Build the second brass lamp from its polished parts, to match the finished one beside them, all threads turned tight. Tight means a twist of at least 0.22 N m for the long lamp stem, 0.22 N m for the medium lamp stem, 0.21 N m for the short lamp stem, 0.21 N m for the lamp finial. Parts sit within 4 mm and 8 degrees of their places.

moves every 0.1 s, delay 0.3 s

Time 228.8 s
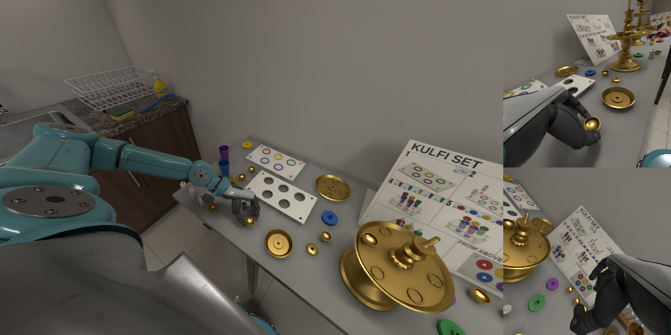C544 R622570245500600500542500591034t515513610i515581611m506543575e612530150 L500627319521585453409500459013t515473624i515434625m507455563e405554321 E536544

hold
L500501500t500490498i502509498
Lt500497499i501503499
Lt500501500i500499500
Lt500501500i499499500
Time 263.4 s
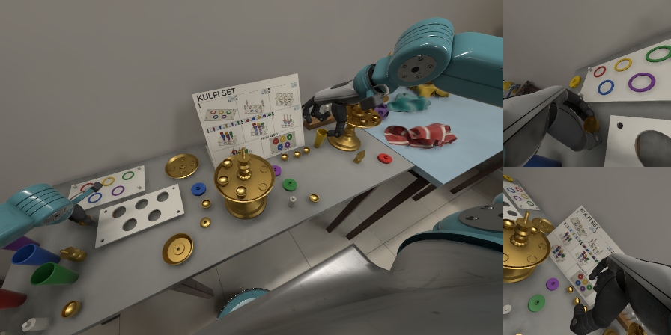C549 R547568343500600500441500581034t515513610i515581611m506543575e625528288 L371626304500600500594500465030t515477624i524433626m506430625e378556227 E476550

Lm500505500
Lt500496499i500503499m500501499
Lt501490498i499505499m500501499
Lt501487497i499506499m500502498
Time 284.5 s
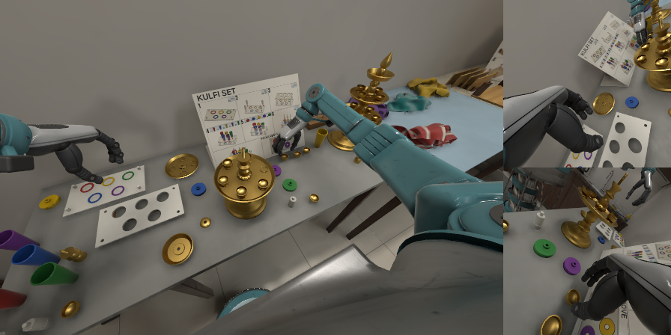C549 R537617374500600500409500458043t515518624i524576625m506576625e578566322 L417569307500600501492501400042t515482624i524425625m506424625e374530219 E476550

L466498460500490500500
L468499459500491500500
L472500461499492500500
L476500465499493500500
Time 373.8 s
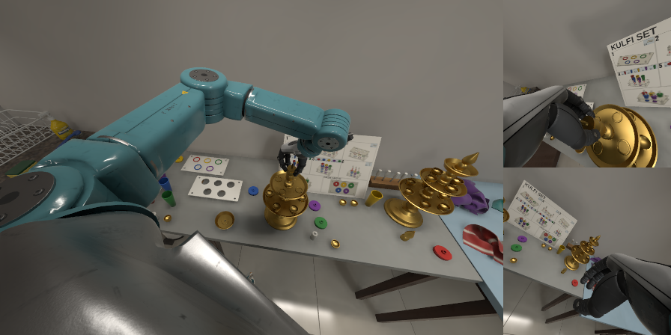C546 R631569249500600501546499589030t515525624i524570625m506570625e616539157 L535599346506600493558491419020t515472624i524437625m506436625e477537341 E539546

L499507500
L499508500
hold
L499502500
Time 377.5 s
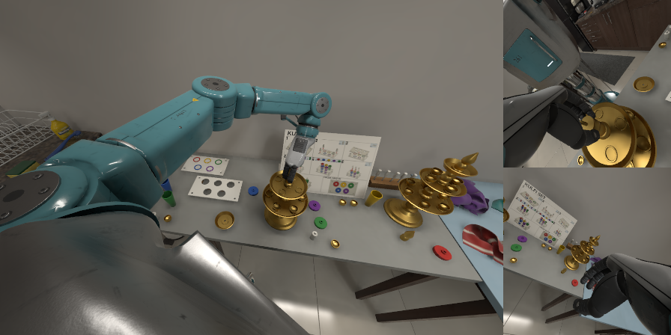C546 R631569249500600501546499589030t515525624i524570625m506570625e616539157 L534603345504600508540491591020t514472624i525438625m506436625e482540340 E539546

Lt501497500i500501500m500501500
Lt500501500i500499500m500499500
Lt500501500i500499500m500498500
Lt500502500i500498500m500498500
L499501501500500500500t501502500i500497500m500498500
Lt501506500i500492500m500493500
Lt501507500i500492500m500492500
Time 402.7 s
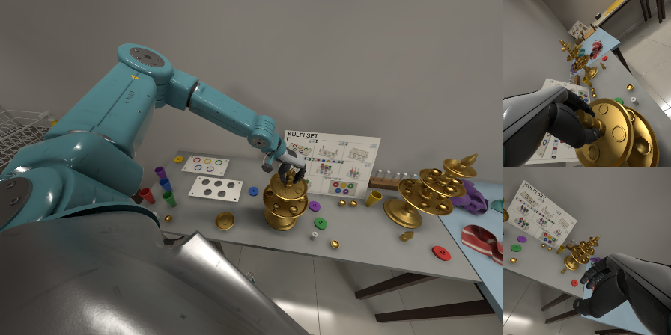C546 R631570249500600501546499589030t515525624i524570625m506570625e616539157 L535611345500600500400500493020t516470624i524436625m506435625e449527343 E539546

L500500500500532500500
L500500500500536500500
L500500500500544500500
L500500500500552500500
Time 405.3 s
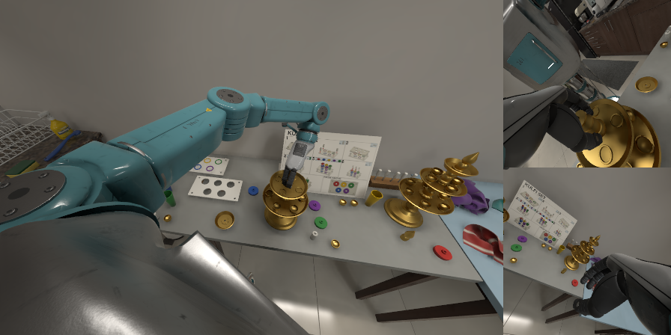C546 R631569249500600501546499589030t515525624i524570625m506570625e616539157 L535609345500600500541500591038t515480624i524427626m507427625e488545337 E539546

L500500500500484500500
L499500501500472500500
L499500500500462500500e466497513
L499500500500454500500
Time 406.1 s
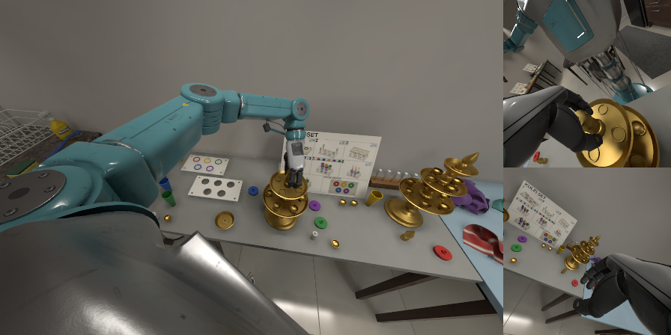C546 R631569249500600501546499589030t515525624i524570625m506570625e616539157 L535610345499600501457499590039t515480624i524426626m507426625e468544343 E539546

L500499500499451499500
L500500499500461499500e477479498
L500500499500469499500
Re500501500 L500500500500471499500e499473498
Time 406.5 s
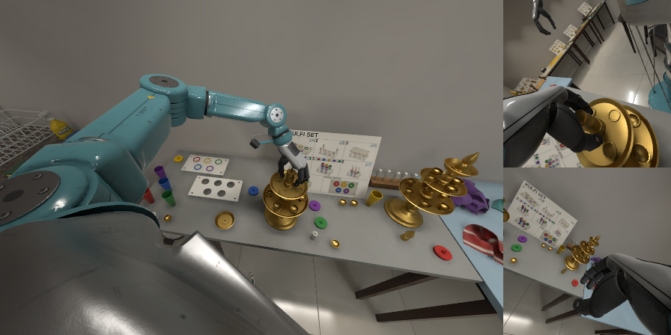C546 R631569249500600501546499589030t515525624i524570625m506570625e616539157 L535610346499600500410499544039t515480624i524426626m507426625e450539344 E539546

L500500499500472500500e502475498
L500499499499474500500e501490499
L500500499499474500500
L500500500500474500500
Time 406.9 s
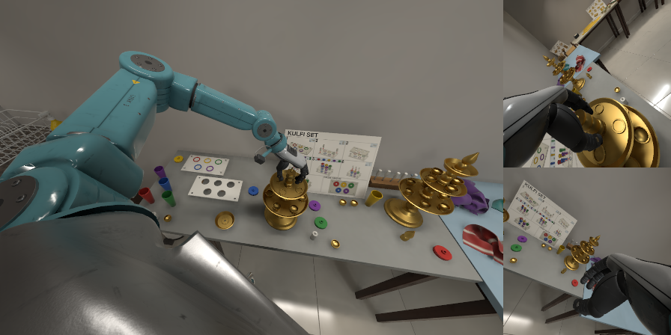C546 R631569249500600501546499589030t515525624i524570625m506570625e616539157 L535610345499600501400499501039t515480624i524426626m507426625e448528343 E539546

L500500501500469500500
L501500502500461500500
L502500501501454499500e518512503
L502499500501449499500
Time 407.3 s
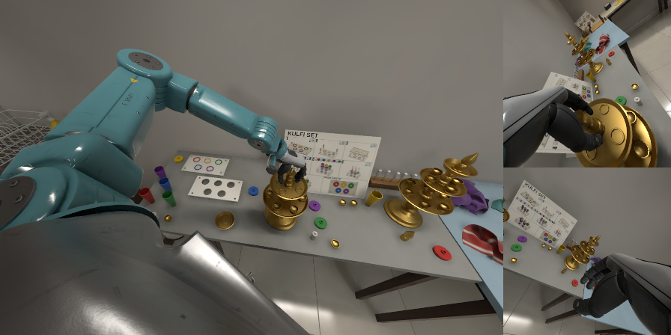C546 R631569249500600501546499589030t515525624i524570625m506570625e616539157 L535610345499600499408499462039t515480624i524426626m507426625e447532344 E539546

L501499500501448500500
L500500501500447501500e546507498
L500501500500447501500
L500500500500448501500e546509492
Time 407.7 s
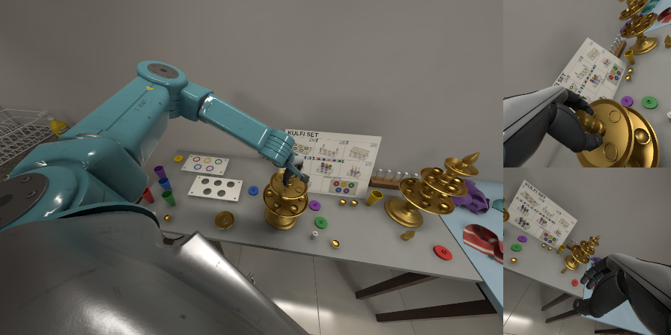C546 R631569249500600501546499589030t515525624i524570625m506570625e616539157 L535609345500600500456500410039t515480624i524426626m507426625e458536344 E539546

L500501499500450501500
L500500499500455501500
L500501499500466501500e525504492
L500500499500483500500
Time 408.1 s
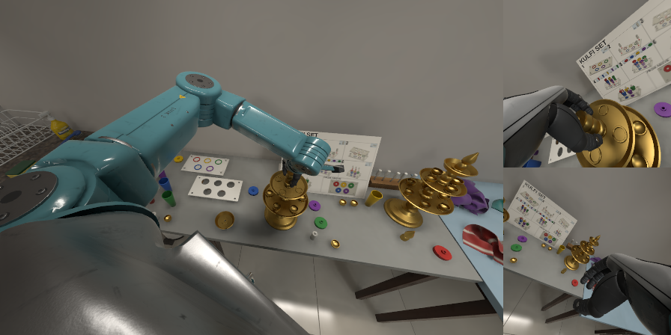C546 R631569249500600501546499589030t515525624i524570625m506570625e616539157 L535610346501600500531500405039t515480624i524426626m507426625e476541342 E539546

L500500500500495500500
hold
L500500500
Lt500495500i500505500m500505500
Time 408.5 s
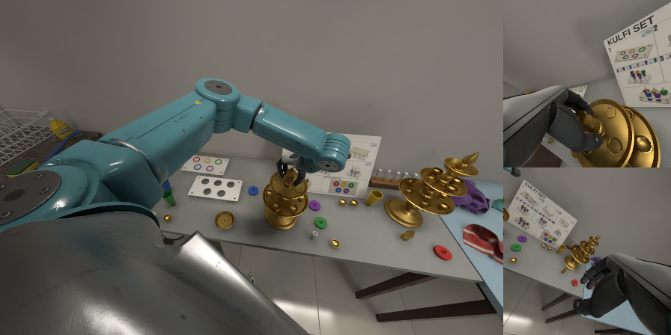C546 R631569249500600501546499589030t515525624i524570625m506570625e616539157 L535610346500600500559500419039t515480624i524426626m507426625e482541340 E539546

Li500506500
Lt500495500i500506500m500505500
Lt500496500i500506500m500505500
Lt500496500i500506500m500505500
Lt500496500i500506500m500505500
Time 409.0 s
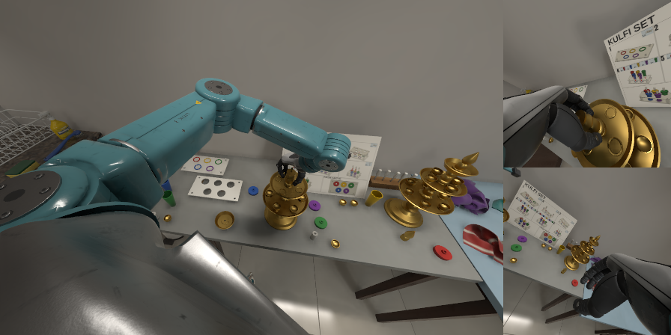C546 R631569249500600501546499589030t515525624i524570625m506570625e616539157 L535609346500600500559500419030t515476624i524431626m506430625e482541340 E539546

Lt499500500i500501499m500505500
Lt500498499i500504499m500501499
Lt500491498i499506498m500503498
Lt501487497i499508498m500504498
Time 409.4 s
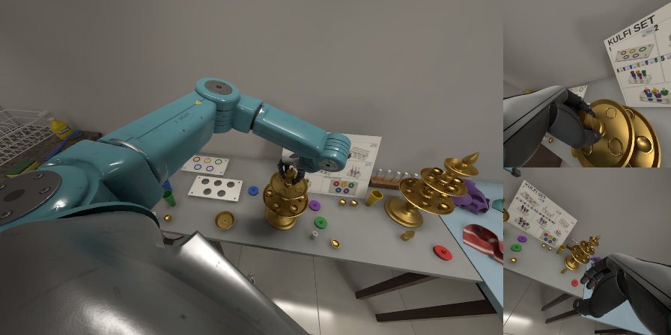C546 R631569249500600501546499589030t515525624i524570625m506570625e616539157 L535610346500600500559500419021t515472624i524437626m507436625e482541340 E539546

hold
L500500500500501500500m499505498
L500500500500506500500
L500500500500516500500
L500500500500528500500
L500500500500543500500e473487508
L500500500500553500500i498507498
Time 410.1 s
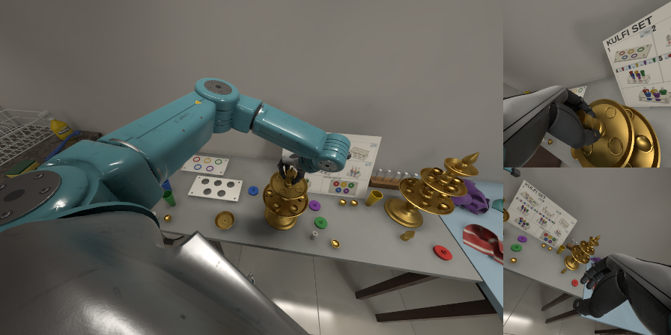C546 R631569249500600501546499589030t515525624i524570625m506570625e616539157 L535610346500600500553500415020t516472624i525437626m506436625e481541340 E539546

L500500500500557500500t501487496i498508498m501506498e453488508
L499500500500557500500t501485496
L499500500500557500500i499509498m500507498e450490502
L500500500499556500500i498509497
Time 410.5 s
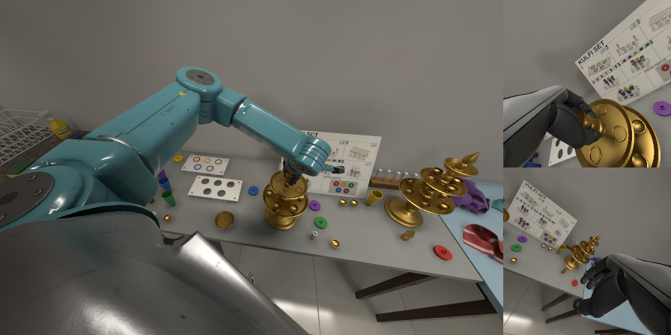C546 R631569249500600501546499589030t515525624i524570625m506570625e616539157 L536610346499600500479500402020t516472624i524438626m506437625e465536344 E539546

L500500499499552500500t500485496e470489498
L499501499499547499500e488480496
L499501499499538499500
L500500500499528500500
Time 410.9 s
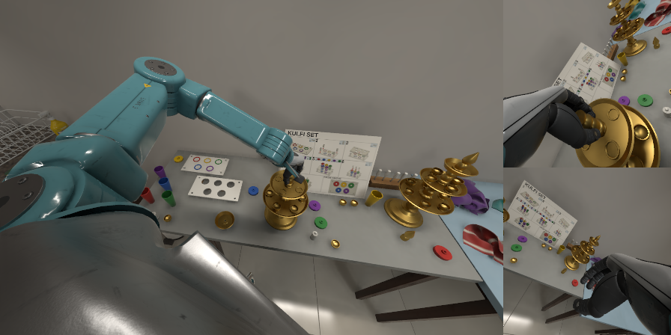C546 R631569249500600501546499589030t515525624i524570625m506570625e616539157 L535610345499600500414499449019t516471624i524437626m506437625e448532344 E539546

L500500501500522500500e508490499
L500500501500521500500e497508501
Re500499500 L500500501500521500500t500489497i499507498m501505498e492525503
L500500501500525500500e492534503
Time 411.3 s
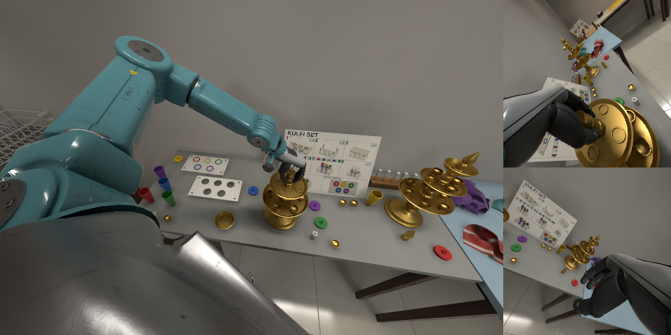C546 R631569249500600501546499589030t515525624i524570625m506570625e616539157 L535610345500600500400500493019t516471624i524437626m506437625e450524343 E539546

Re500498499 L500500501500532500500t499490497
L499500500500528500500t499489497
L500500500500515500500t499488497i499508498
Lt498490497i499507498m500504498
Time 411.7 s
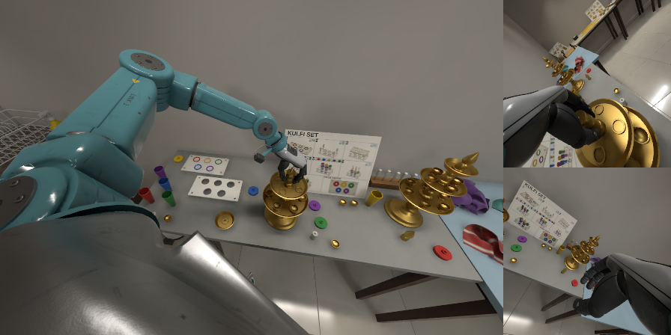C546 R631568249500600501546499589030t515525624i524570625m506570625e616539157 L535609345500600500403500524020t516471624i524437626m506437625e448535344 E539546

hold
hold
Lt499491498i499506499
Lt500496499i499503499m500502499
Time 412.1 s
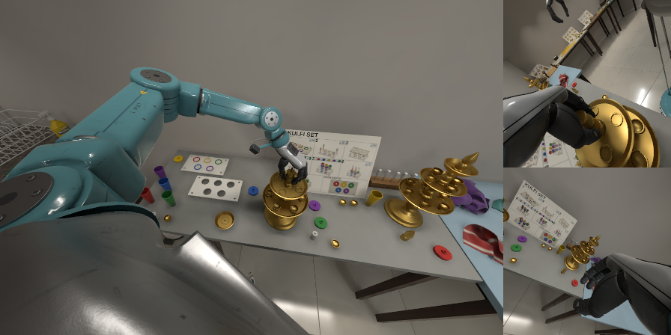C546 R631569249500600501546499589030t515525624i524570625m506570625e616539157 L535610345500600500410500543020t516472624i524437626m507436625e449538344 E539546

Lt501500500i500499500m500499500
Lt500501500m500499500
Lt500502500i500498500m500498500
Lt499502500i500498500m500498500
Lt499504500i500496500m500496500
Lt499507500i500490499m500493500
Lt500505500i499492499
Lt500503500m500496500
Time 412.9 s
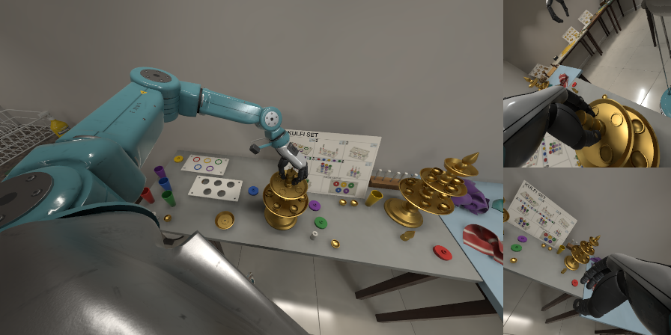C546 R631569249500600501546499589030t515525624i524570625m506570625e616539157 L535610345500600500410500543027t516475624i524434626m506433625e449537344 E539546

hold
L500500500500494500500
L500500500500486500500
L500500500500481499500
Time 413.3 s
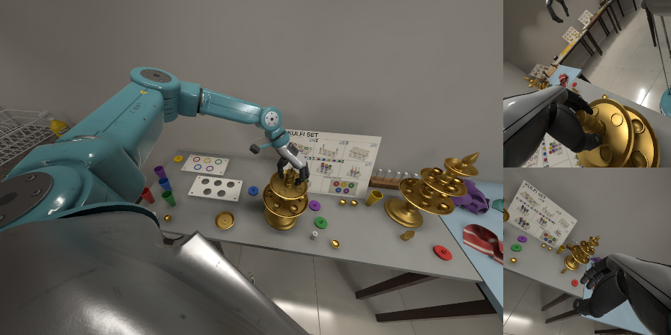C546 R631569249500600501546499589030t515525624i524570625m506570625e616539157 L535610345500600500410500543038t515480624i524426625m507427625e449537344 E539546

L500499500500480499500
L500499499500486500500
hold
hold
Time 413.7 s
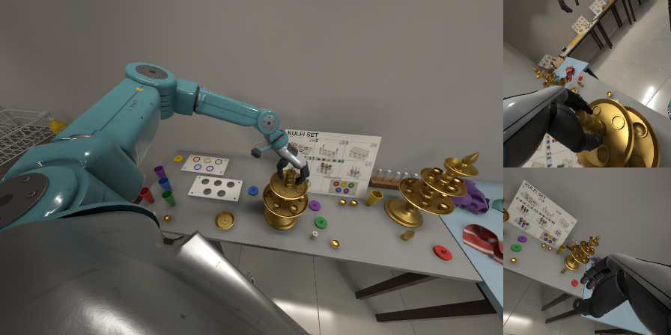C546 R631569249500600501546499589030t515525624i524570625m506570625e616539157 L535610346500600500402500519039t515480624i523426625m507426625e447533344 E539546

hold
Lt500495500i500503500m500504500
Lt500494500i500504500m500505500
Lm500505500
Lt500496500i500504500m500505500
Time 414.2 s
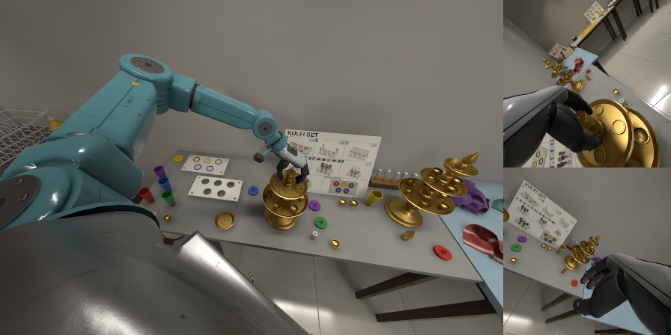C546 R631569249500600501546499589030t515525624i524570625m506570625e616539157 L535610345500600500401500515039t515480624i523426625m507427625e447532344 E539546

Lt500496500m500505500
Lt500496500i500504500m500505500
Lt500501500i500504500m500505500
Lm500499500
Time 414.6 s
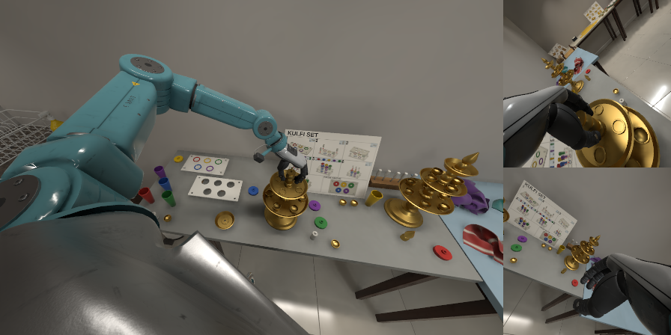C546 R631569249500600501546499589030t515525624i524570625m506570625e616539157 L535610345500600500401500515026t515474624i523431625m506434625e447532344 E539546

Li500504501m500499500
hold
Li500505500
Lt500493499i500504499m500504499
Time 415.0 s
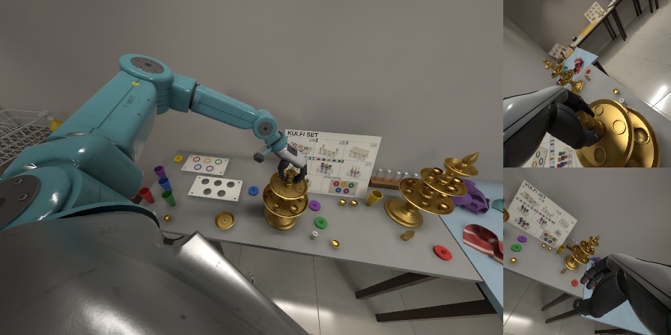C546 R631569249500600501546499589030t515525624i524570625m506570625e616539157 L535609345500600500401500515025t515475625i523435625m507434626e447532344 E539546

Lt501486496i499507497m499507497
Lt501484496i499507497m499508497
L499501501500504500500t501483495i499509497m500508497
L499503501500516500500t501480494i498510496m500509496
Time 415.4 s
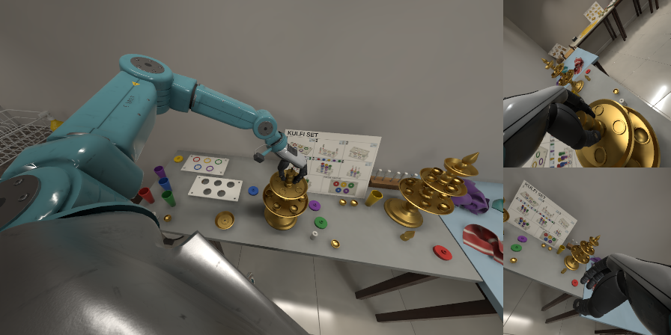C546 R631569249500600501546499589030t515525624i524570625m506570625e616539157 L535610345500600500401500515021t516473624i524437626m506436625e447532344 E539546

L499504501500524500500t501479493i498511496m500510496
L499503501500517500500t501476492i498513496m499511495
L500503501t502473490i498514495m499513495
Lt502472489i497515494m499514494
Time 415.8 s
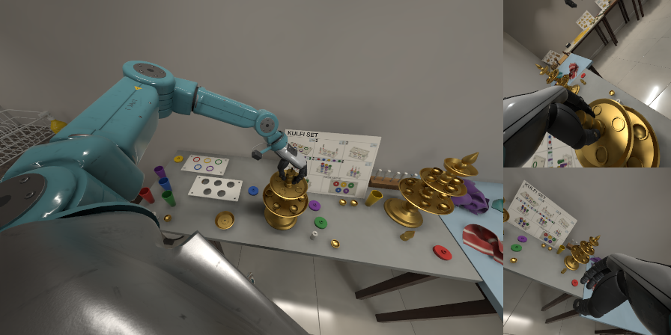C546 R631569249500600501546499589030t515525624i524570625m506570625e616539157 L535610346500600500406500534019t516471624i524438625m506437625e448537344 E539546

hold
L500503501500504500500i498515495
L500503501500517500500t501472489
L500503501500524500500
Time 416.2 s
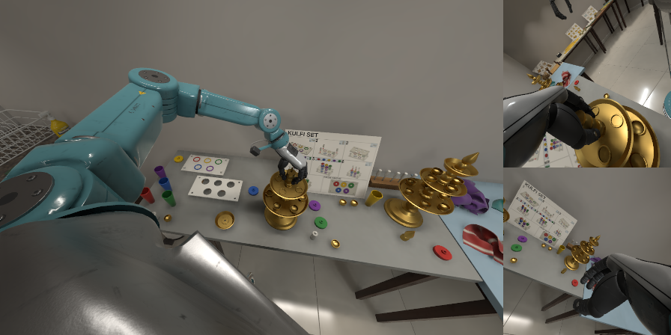C546 R631569249500600501546499589030t515525624i524570625m506570625e616539157 L535610345500600500408500539018t516471624i523438625m506437625e449538344 E539546

L500503500500516500500
L500503500500506500500
hold
hold
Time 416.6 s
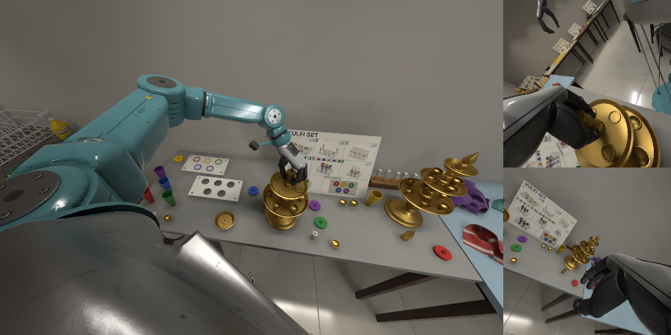C546 R631569249500600501546499589030t515525624i524570625m506570625e616539157 L535610345501600500420501560018t517471624i525438625m506437625e452541344 E539546

L500503501500514501500e513501500
L500503501500525501500
L501503501500519500500
L501503500500508500500
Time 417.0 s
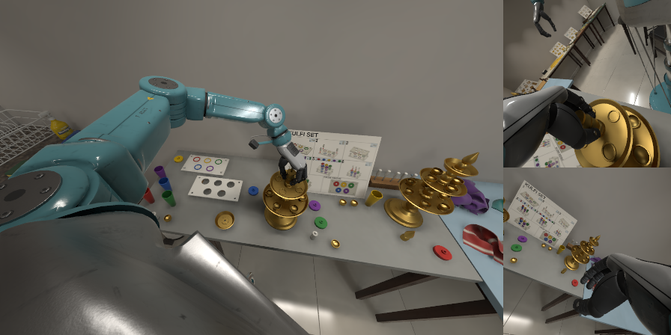C546 R631569249500600501546499589030t515525624i524570625m506570625e616539157 L535610346500600500429500570017t517470624i525439625m505437625e454542344 E539546

L500502500t498473490
hold
hold
L500503500501514500500t497473490
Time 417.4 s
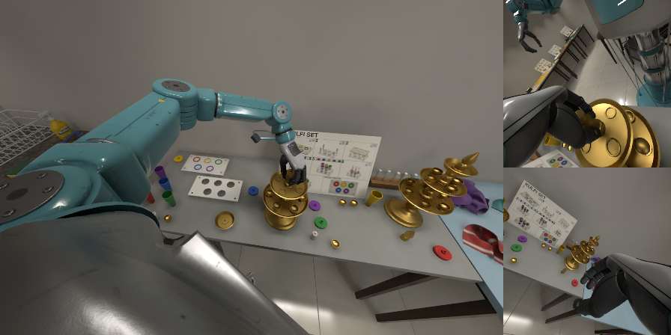C546 R631569249500600501546499589030t515525624i524570625m506570625e616539157 L535610345500600499437501578017t518470624i525439625m505437624e459543344 E539546

L500503501501526500500
L500503500500520500500
hold
Lt496473489
L500503500500501501500
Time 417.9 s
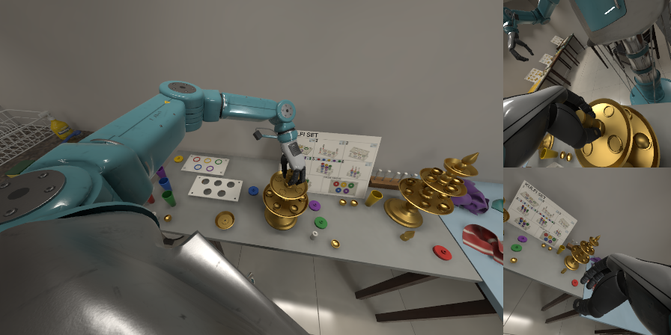C546 R631569249500600501546499589030t515525624i524570625m506570625e616539157 L535610346500600500456500590017t518470624i525439625m505437624e465544344 E539546

hold
hold
L500503500500514500500e516499498
L500503500500526500500t495473489m501513495
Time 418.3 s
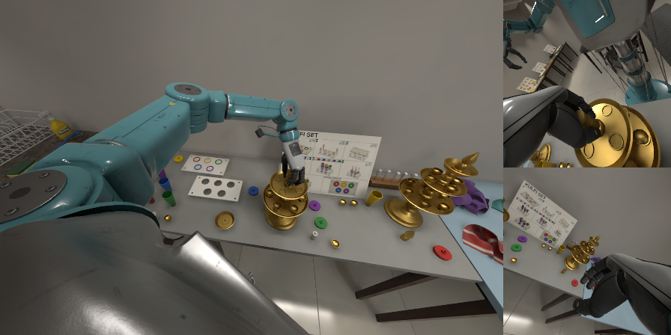C546 R631569249500600501546499589030t515525624i524570625m506570625e616539157 L535610346500600500458500591017t518470624i525439625m505437624e465545344 E539546

L501502500500520501500
L501502500501508501500
hold
Lt493473489
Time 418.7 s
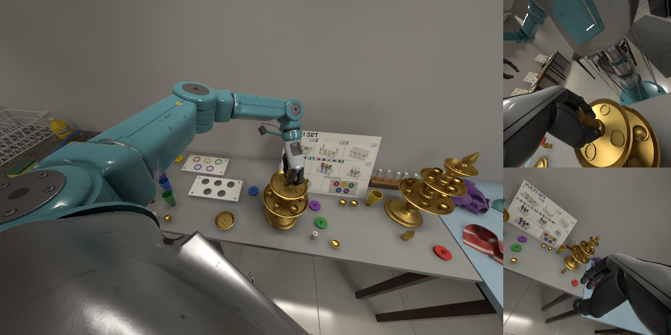C546 R631569249500600501546499589030t515525624i524570625m506570625e616539157 L535610346500600499480501598017t519470624i525439625m506437625e472544342 E539546

L500503500500501500500
hold
hold
L500503500500512501500
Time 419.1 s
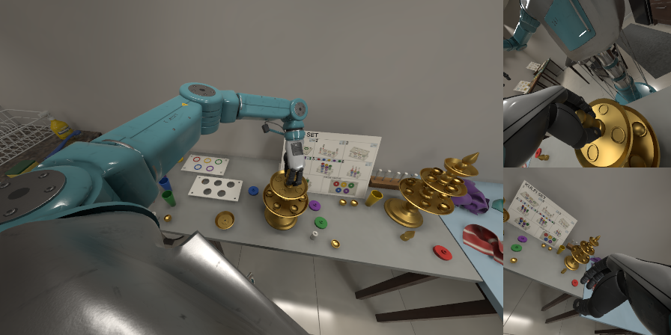C546 R631569249500600501546499589030t515525624i524570625m506570625e616539157 L535610346500600500481500598018t518470624i525438625m506437625e473544342 E539546

L500503500500522501500
L500503500501517501500
hold
hold
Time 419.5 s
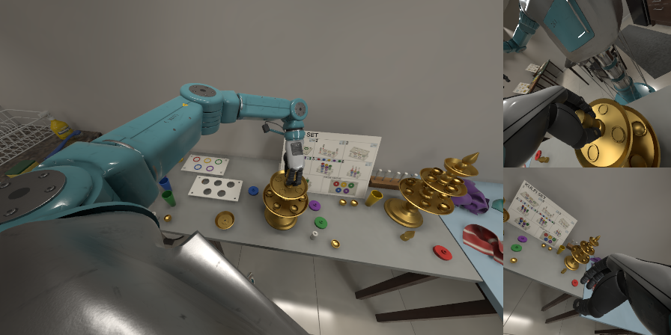C546 R631569249500600501546499589030t515525624i524570625m506570625e616539157 L535610346500600499496501600018t518470624i525438625m506437625e477545341 E539546

L499502500500501500500t496479493i497511496m500509496
Lt498493498i499504499m500503499
Lt500501500i500499500m500499500
Lt500501500m500498500
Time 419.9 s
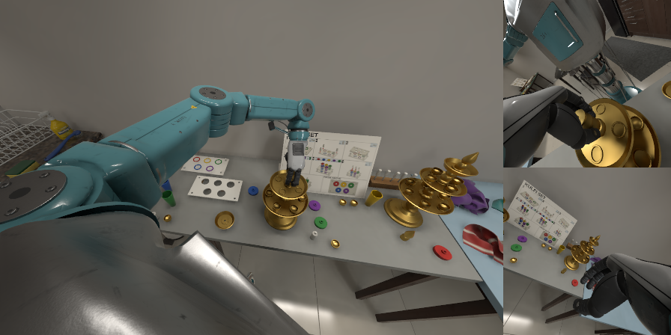C546 R631569249500600501546499589030t515525624i524570625m506570625e616539157 L535610346501600500501500600018t517471624i525438625m506438625e479545341 E539546

Lt499501500i500498500m500498500
Lt500502500i500498500m500498500
Lt499505500i500493500m500494500
Lt499511500i499489500m500488500
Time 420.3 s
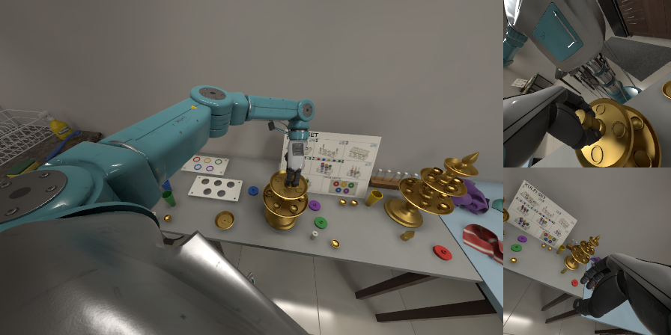C546 R631569249500600501546499589030t515525624i524570625m506570625e616539157 L535610346500600500502500600022t517473624i525436625m506436625e479545341 E539546

Lt499508500
L500500500t499504500m500495500
hold
hold
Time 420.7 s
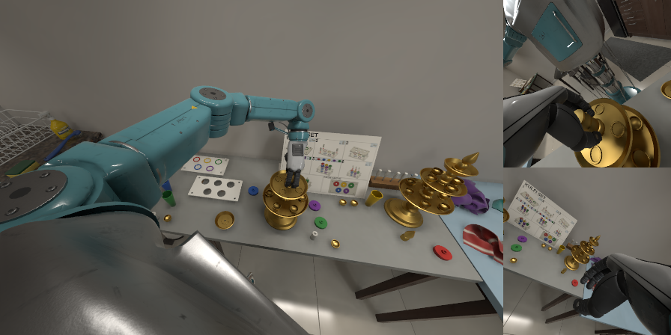C546 R631569249500600501546499589030t515525624i524570625m506570625e616539157 L535611346500600500502500600038t516480624i525427626m506427625e479545341 E539546

L500499500
L500494500
L500486500
L500475500
L499466500e495479502
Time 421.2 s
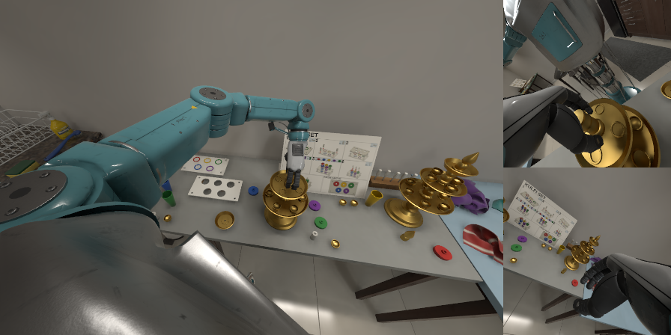C546 R631569249500600501546499589030t515525624i524570625m506570625e616539157 L535610345500600500502500600043t515482624i524424626m506424625e478545341 E539546

L497464501500498500500
L493468502500495501500
L482479505500488501500
L470490508500480500500
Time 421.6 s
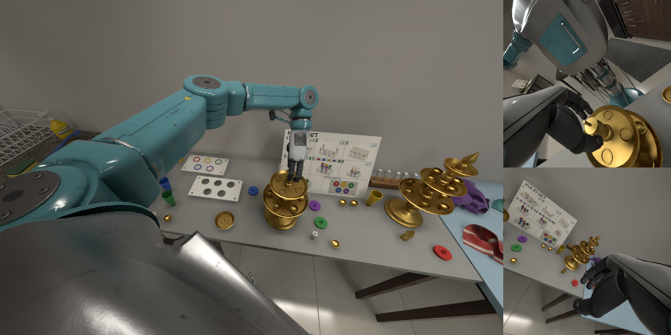C546 R631569249500600501546499589030t515525624i524570625m506570625e616539157 L534595346500600500500500600043t515482624i524424626m506424625e476538342 E539546

L459497511500473499500
L453500512499468500500e429497499
L451501512499466500500e428498492
L451501512499466500500e432500486
